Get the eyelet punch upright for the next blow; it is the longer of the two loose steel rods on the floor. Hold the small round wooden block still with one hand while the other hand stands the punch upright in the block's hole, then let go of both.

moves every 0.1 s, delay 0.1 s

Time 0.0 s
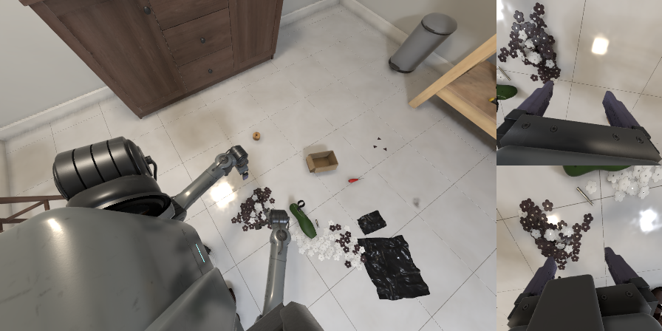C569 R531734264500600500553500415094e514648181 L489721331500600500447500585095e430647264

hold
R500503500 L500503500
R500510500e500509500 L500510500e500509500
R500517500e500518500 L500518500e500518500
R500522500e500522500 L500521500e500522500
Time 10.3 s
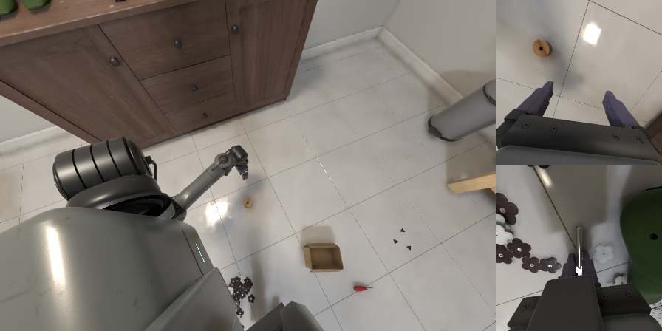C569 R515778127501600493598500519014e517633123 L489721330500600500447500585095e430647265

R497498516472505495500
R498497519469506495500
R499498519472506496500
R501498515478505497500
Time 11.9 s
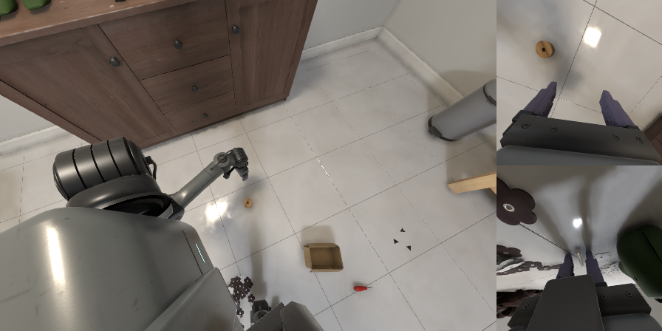C569 R515776136502582442600500504026e513644144 L488722328498600499442500581083e428647266

Le499501512
Le499501513
Le499500514
Le499500516
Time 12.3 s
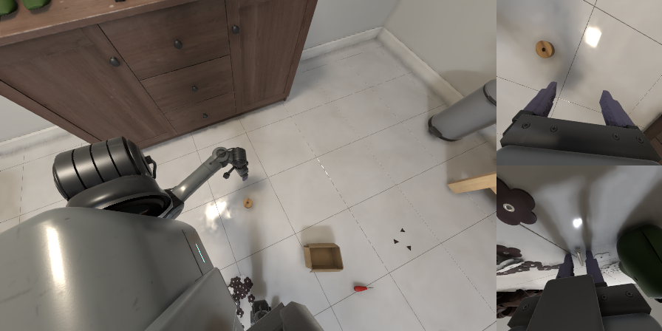C569 R515776136502582442600500504026e513644144 L488721328498600499442500581083e427647272

Le498500518
Le497499520
Le495497523
Le493496527
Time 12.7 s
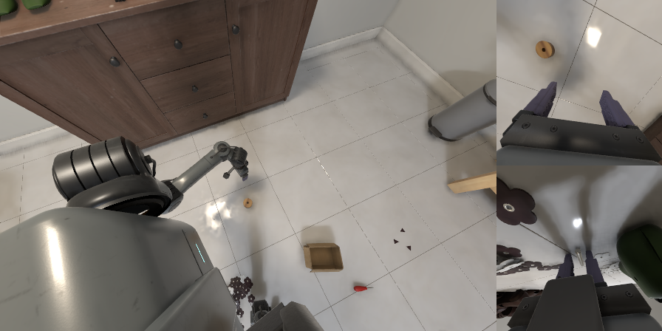C569 R515776136502582442600500504026e513644144 L488721328499600499442500581083e426647280

Le492494529
L501500500e491492531
Le491490534
Le491488535
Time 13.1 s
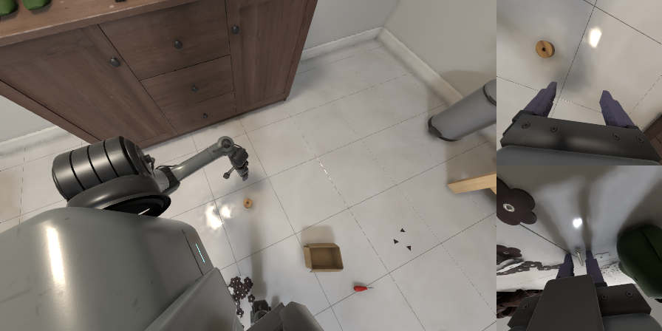C569 R515776136502582442600500504026e513644144 L489721328499600499442500581083e422644293

Le491486535
Le493484536
Le495482536
Le497481534
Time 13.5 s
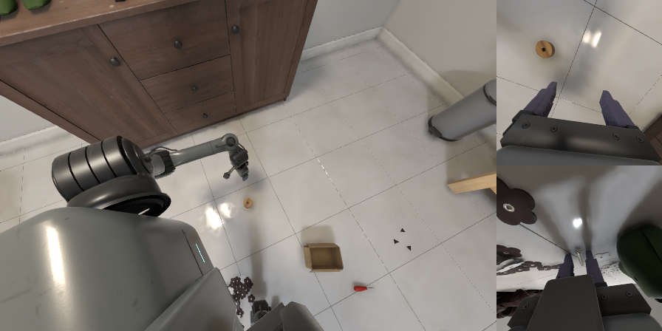C569 R515776136502582442600500504026e513644144 L489721328498600499442500581083e418638308

R501504500501501500474 Le500481532
L499501493499496501500e502489519
L498502484498490502500
R501504500500500500500 L497504476497487503500
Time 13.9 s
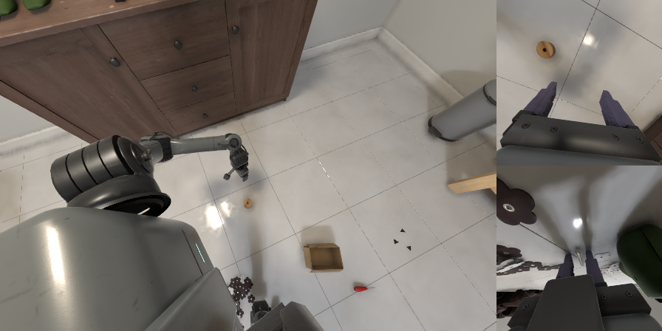C569 R515776136502582442600500503026e513644143 L488722326497600499438499579083e418631321

L497505474496485503500
L497504475496485503500
L496504475496485504500
L497504474496485503500e504507489
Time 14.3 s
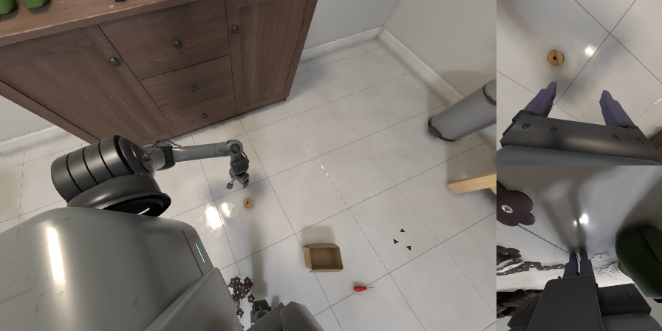C569 R515776136502581442600500503009e513644144 L487724315494599492422500563083e419635315

L498504474496485503500e501505491
R499503500 L497504474495485503500
R499501500 L497504474495484503500
R499494501501500500500 L497504474495484502500
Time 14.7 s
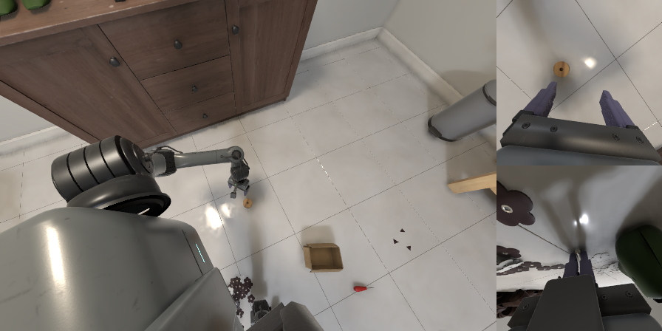C569 R515776136502582442600500503008e513644144 L486725303492598483409500542083e420638310

R498483503502500500500 L498504475494485501500
R497471510505499500500 L498504474494485501500
R495461519510498501500 L499504473494485502500
R494459529514497501500 L500504472494485501500
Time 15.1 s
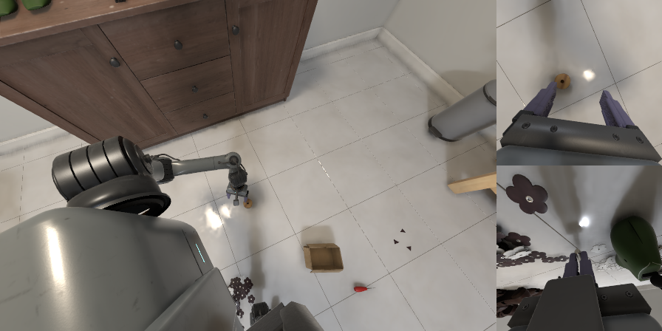C569 R514767140503585447600500505008e513640132 L485727291495596473402500520083e418640303

R492462539518497501500 L499504474494485500500
R489467547521496502500 L498504475494485500500
R487471551522495502500 L498504477494485500500
R486475553523495503500 L499504476494485499500
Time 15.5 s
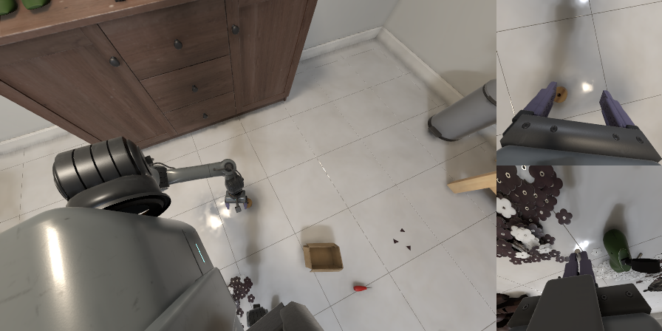C569 R510751157503596473599500510008e517628116 L484729280501593464400500497083e414641295

R487478553524496504500 L500504475494485499500
R487480553525495504500e509493495 L500505473493486499500
R486481553525495504500e508496498 L500505474494486498500
R486483555525495505500 L501505476494485498500
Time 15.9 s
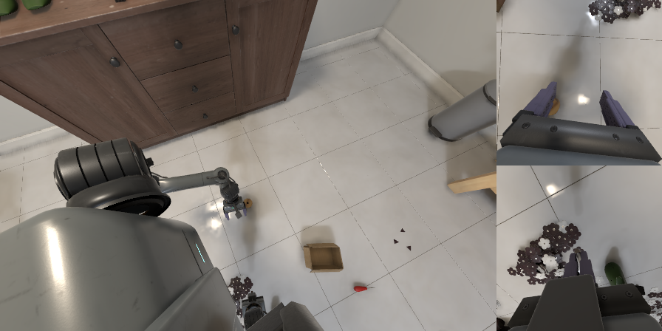C569 R504741180498600509598500518008e521624112 L484731268511589456403500474083e409641286

R486484555525495505500 L500504476494485497500
R485485556525495506500 L500505476494485497500
R484486555525495507500 L500506476494485497500
R485486554524495507500 L500507476494485496500
